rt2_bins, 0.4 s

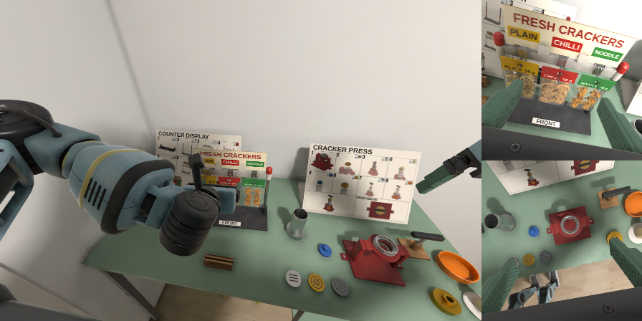R 430 -363 394, 30 -1 -95, 0 -100 1, 110. L 453 126 307, 88 4 -48, 5 -100 1, 90. Base. Camera 129 15 636, 80 13 -59, 17 -99 0

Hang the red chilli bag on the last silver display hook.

1 128 128 128 128 128 128 0 128 128 128 128 128 128 45 128 128 128
